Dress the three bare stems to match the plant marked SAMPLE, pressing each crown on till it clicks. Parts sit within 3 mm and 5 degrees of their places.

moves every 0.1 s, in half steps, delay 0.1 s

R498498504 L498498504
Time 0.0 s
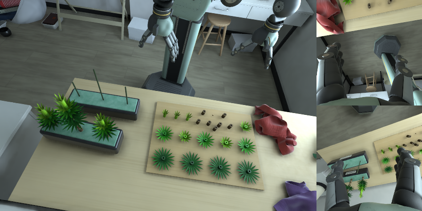C556 R513615398500600500593500462126t500425645i523574647m500574647r477574647e487537471 L619624405500600501407500537126t500576645i523426647m500426647r477426647e665538462

Li500498499r500498499
Li500490495r500490495
Li500486493r500486493
Li500480489r500480489
Li500485491r500485491
Li500487491r500487491
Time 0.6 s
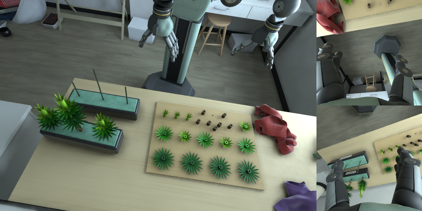C556 R513615398500600500593500462126t500425645i523574647m500574647r477574647e488537471 L618624405500600501407500537126t500576645i523407637m500426647r477407637e665538462

Li500491492r500491492
hold
hold
R494500508 Lt500496500m500504500
R489502515 Lt500493500i500499500m500508500r500499500e491490501
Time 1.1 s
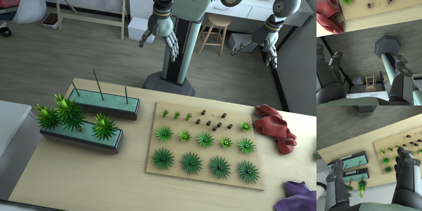C556 R512615398500600501593500462126t500425645i523574647m500574647r477574647e487537472 L619624405500600501407500537126t500575645i523398629m500427647r477398629e665538462

R476506531 Lt500490500m500510500
R460510548 L498496504t500489500m500510500e487484505
R446514566 Lt500491500m500510500e487486505
R433518580 Lt500492500m500511500
R425520589 Lt500494500m500511500
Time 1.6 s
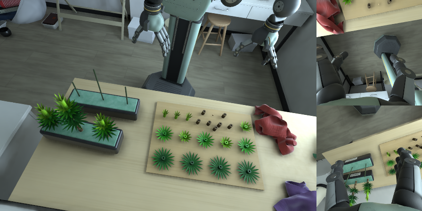C556 R501619412500600500593500462126t500425645i523574647m500574647r477574647e467535480 L618624405500600501407500537100t500561646i523397629m500443647r477397629e663535464

R420522594e400500566 Lt500494500m500511500
R420522594500500500500e408504572 Lt500494499m500511500
R420524596e413510576 L501498503t500493499m500511500
R420524596e420516581 Lt500492499m500511500
R419522598e424522585 Lt500491500m500512500
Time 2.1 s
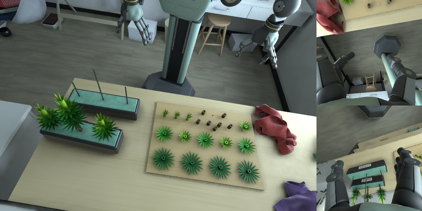C556 R480626438500600500593500462126t500425645i523574647m500574647r477574647e442537501 L619624405500600501407499537075t500552645i523397629m500459647r477397629e663535464

R420522596e430528587 Lt500491500m500512500
R420524594e437532591 Lt500491500m500512500
R421524592 L499498502t500491500m500511500
R425520589 L499496502t500491500m500506500
R436518579 Lt500490500m500504500
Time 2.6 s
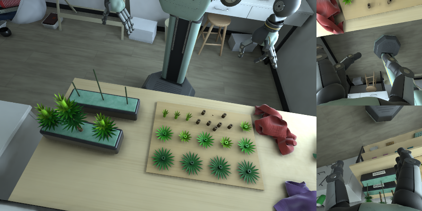C556 R459632463501600500593499463126t500425645i523574647m500574647r477574647e424548528 L618624405500600501407500537047t500540645i523397629m500475647r477397629e663535464

R448516565 Lt500489500
R463510545e483528545 Lt500488500
R477506529e493514527 Lt500496499m500507498
R488502517 Lt500486496i500503502m500523491r500503502
Lt500498500i500500499m500499500r500500499
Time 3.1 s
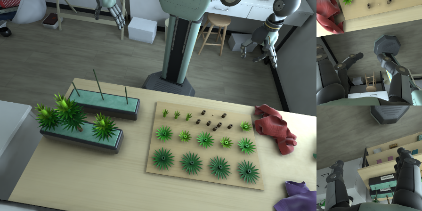C556 R450635474501600500593499463126t500425645i523574647m500574647r477574647e419556540 L618624405500600501407500537026t500528644i523398630m500484645r477398630e663535464

Lt500499500i500499499m500497501r500499499
Lt500500501m500487504
hold
Lt500499501
hold
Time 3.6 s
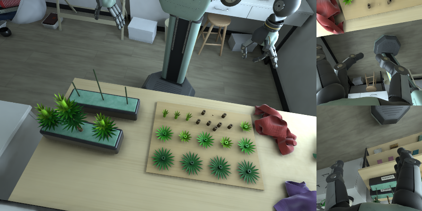C556 R450635474500600500593500463126t500425645i523574647m500574647r477574647e419556540 L618624405500600501407500537029t500525644i523397629m500478646r477397629e663535464

R498498504 L502496505
hold
R501498503
hold
hold
B501499500
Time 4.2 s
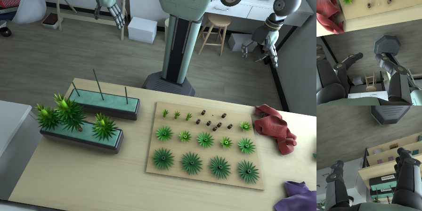C556 R450635474500600500593500463126t500425645i523574647m500574647r477574647e419556540 L618623405500600501407500537030t500525645i523397629m500477646r477397629e663535464

B505495503
R499498502 B514489509
B524481514
B532474519
B539467523
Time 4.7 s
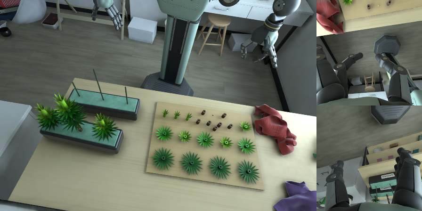C556 R445634467500600500594500465126t500425645i523574647m500574647r477574647e408556529 L615623403500600501406499534030t500525645i523397629m500477646r477397629e655535462

B544464526
B549461529
B550460530
B551459530
B548461528
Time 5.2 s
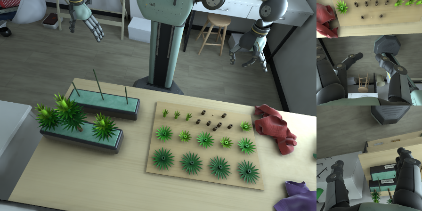C556 R423635438500600500597500475126t500425645i523574647m500574647r477574647e381556496 L599623392500600501403500524030t500525645i523397629m500477646r477397629e633535456

B545464526
B539469523
B531475519
B523481514
B514488508
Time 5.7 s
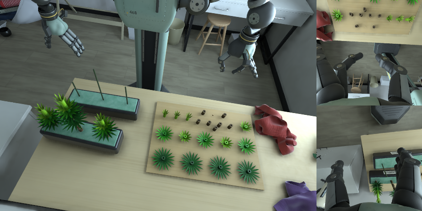C556 R407635412501600501599499484126t500425645i523574647m500574647r477574647e362556469 L587623382500600501401500516030t500525645i523397629m500477646r477397629e618535450

hold
hold
hold
L502500501
hold
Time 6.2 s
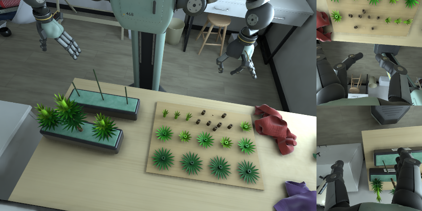C556 R407634411500600500599500485126t500425645i523574647m500574647r477574647e361556467 L587623382500600501401500515030t500525645i523397629m500477646r477397629e616535449

hold
hold
hold
hold
hold
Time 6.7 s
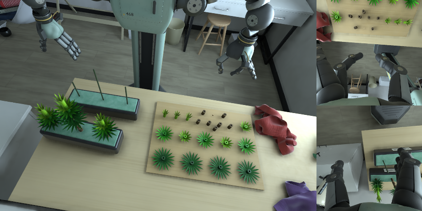C556 R406635410500600500599500485126t500425645i523574647m500574647r477574647e361556467 L586623381500600501401500515030t500525645i523397629m500477646r477397629e616535449

hold
L502498501500498500500
L506498502499496502500
L510498502497492501500
L514498502497488503500
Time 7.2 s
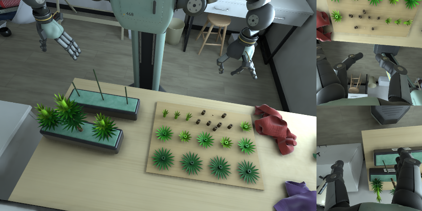C556 R406635410500600500599500485126t500425645i523574647m500574647r477574647e361556467 L587623381499600501401499513030t500525645i523397629m500477646r477397629e617536450

L521496502497484503500
L526498500496478505500e510508517
L530498502496474505500e512510523
L533498503495472507500e518516525
L536500502494470508500e521522527
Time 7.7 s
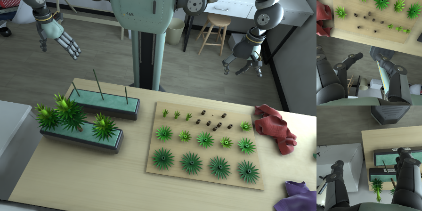C556 R406635410500600500599500485126t500425645i523574647m500574647r477574647e361556467 L593623381496600497400495493030t500525645i523397629m500477646r477397629e621539455

L538504503494464508500e523526527
L540508504496462509500e524528525
L541510505495460511500e525534528
L541514507496458514500
L538520508497456516500
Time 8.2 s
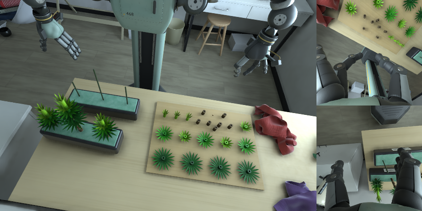C556 R406635410500600500599500485126t500425645i523574647m500574647r477574647e361556467 L604625381488599489410485460030t500525645i523397629m500477646r477397629e628548464

L535524504499456517500
L533530503501456518500e527552518
L529534504503456519500e529558514
L523540501503454519500e526560511
L516544498505456519500e522560505
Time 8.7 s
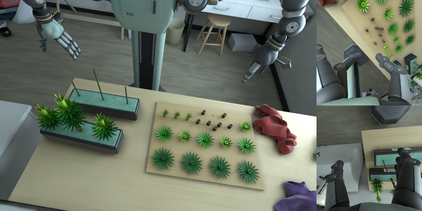C556 R406635410500600500599500485126t500425645i523574647m500574647r477574647e361556467 L613633381477596483438472427030t500525645i523397629m500477646r477397629e635563469

L511546496508456521500e520562498
L503548493511458520500e519562491
L498550488511460520500e517564486
L491550485512462518500e514560482
L486548483514464517500e511556474
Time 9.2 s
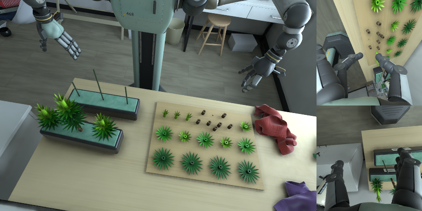C556 R406635410500600500599500485126t500425645i523574647m500574647r477574647e361556467 L614647379466592480477471407030t500525645i523397629m500477646r477397629e640580467

L482546481515466515500e508550471
L479544478516466513500e504544465
L475540476517470512500e504542460
L473536476518470510500e501536457
L472532473517472507500e498528454
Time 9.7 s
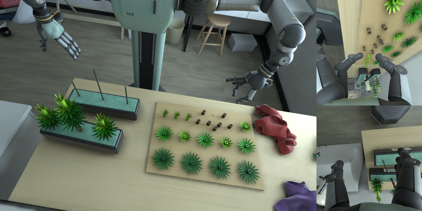C556 R406635410500600500599500485126t500425645i523574647m500574647r477574647e361556467 L608659372460590483511486402030t500525645i523397629m500477646r477397629e641591457

L476528475515474504500e496520455
L479522473516474503500e494514454
L482516475515476500500e494506454
L484514476514476497500
L490508474513476495500
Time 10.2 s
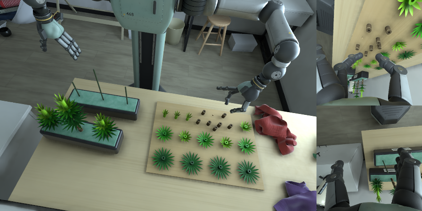C556 R406635410500600500599500485126t500425645i523574647m500574647r477574647e361556467 L603666365462592487535502406030t500525645i523397629m500477646r477397629e640595446

L495506476512476492500
L499500478510478491500e490494463
Re501496498 L503496477510478491500e489480465
L509492480508478491500e487476468
L514488478507476488500e488472471
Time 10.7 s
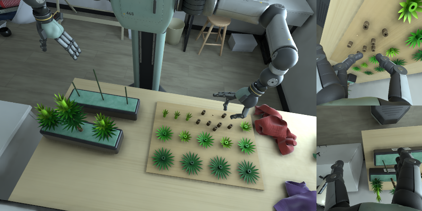C556 R406635410500600500599500485126t500425645i523574647m500574647r477574647e361556467 L602668358470595490553508415030t500525645i523397629m500477646r477397629e637592437

L518484479506476485500e488470471
L518486484506480487500e491476476
L518486488505482489500e490478478
L517486490502482490500e494478489
L517486492499484491500e492480488
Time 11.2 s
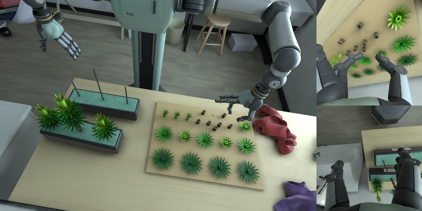C556 R406635410500600500599500485126t500425645i523574647m500574647r477574647e361556467 L608664353483598490570505428030t500525645i523397629m500477646r477397629e635586431

L516486494501488492500e492480488
L513486495501490494500e492482488
L511488496500490496500
L510492498500492496500
L507494499
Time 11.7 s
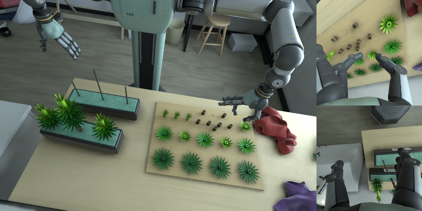C556 R406635410500600500599500485126t500425645i523574647m500574647r477574647e361556467 L612662351490599489577501437030t500525645i523397629m500477646r477397629e634583430

hold
hold
hold
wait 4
L498506504
L498520506
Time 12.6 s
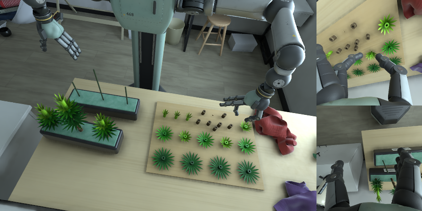C556 R406635410500600500599500485126t500425645i523574647m500574647r477574647e361556468 L612661351491599489578500437030t500525645i523397629m500477646r477397629e634583430

L499540508500502500500
L499556508499504497500
L498564510499504497500
L498560510500504500500e502526496
L499546508
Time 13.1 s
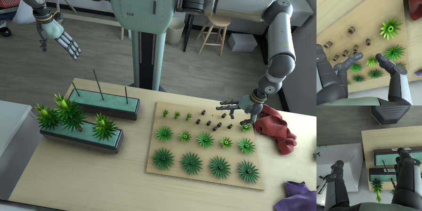C556 R406635410500600500599500485126t500425645i523574647m500574647r477574647e361556468 L612675352492599490576500435030t500525645i523397629m500477646r477397629e634587429

L500528504
hold
L498500504
hold
hold
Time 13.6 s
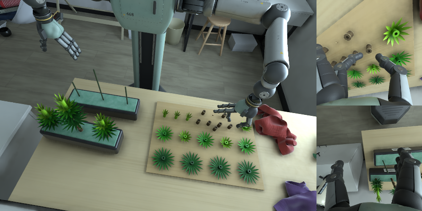C556 R406635410500600500599500485126t500425645i523574647m500574647r477574647e361556468 L612680353491599490576500435030t500525645i523397629m500477646r477397629e634589429

hold
hold
L497498501
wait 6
L499506502
L497514501
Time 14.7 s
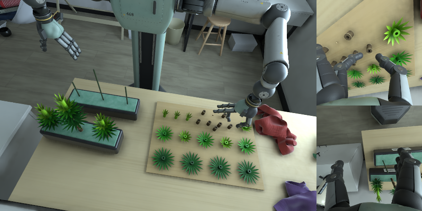C556 R406635410500600500599500485126t500425645i523574647m500574647r477574647e361556467 L612681353491599490576500435030t500525645i523397629m500477646r477397629e634589429

L500524500
L500528500t500498500m500501500
L499524502t500494500m500504500
L499514502498502499500
Lt500494500m500504500e504510502
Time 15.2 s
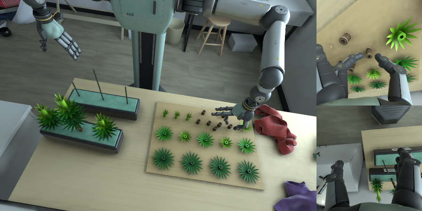C556 R406635410500600500599500485126t500425645i523574647m500574647r477574647e361556467 L612688352491599490575500434024t500521645i523397629m500480646r477397629e634590428

L498500504t500494500m500504500
L500500504t500494500m500504500
Lt500494500m500504500
Lt500494500m500505500
Lt500498499m500502499
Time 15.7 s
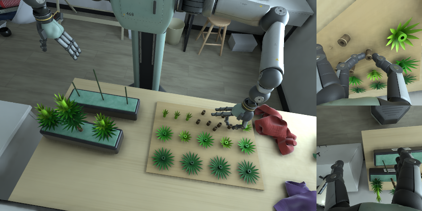C556 R406635410500600500599500485126t500425645i523574647m500574647r477574647e361556467 L612688353491599489575499434013t500514646i523397629m500484647r477397629e634591428

Lt500496498i500503502m500507497r500503502
Lt500493496i500506505m500512495r500506505
Lt500492496i500506505m500513495r500506505
L499488502499498502500t500492496i500506505m500513495r500506505
L497476501t500492497i500506505r500506505
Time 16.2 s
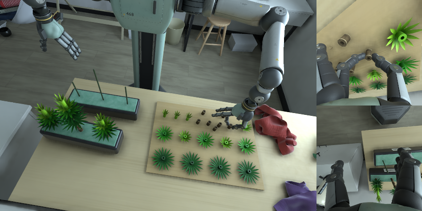C556 R406635410500600500599500485126t500425645i523574647m500574647r477574647e361556467 L612687353491599489575500434011t500513644i523403634m500485646r477403634e634591429

L490454502i500507505r500507505
L476434505i500507504r500507504
L452420510502500501500i500507504r500507504
L427414512i500507504r500507504
L407416514500498500500i500507504r500507504
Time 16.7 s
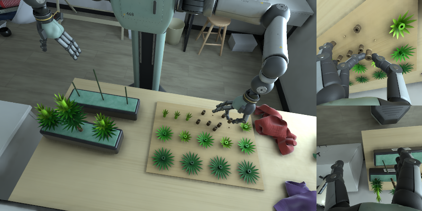C556 R407635410500600500599500485126t500425645i523574647m500574647r477574647e361556467 L602670354490599489576500435011t500513644i523413641m500485646r477413641e634588430

L398422515i500507504r500507504
L394430518502498501500e476454464
L388432517502498501500i500504502r500504502e470438459
L388436517e462428457
L385440518502498501500e454428454
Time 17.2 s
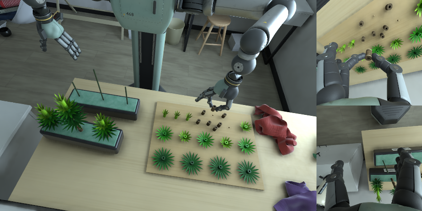C556 R406635410500600500599500485126t500425645i523574647m500574647r477574647e361556467 L573651358491599489577500436011t500513644i523421645m500485646r477421645e628575421

L383444519502496501500e447424456
L385446520499496502500e440430457
L385448518499498502500e436430462
L383450519501498503500e423426462
L380450520502496501500e416432462
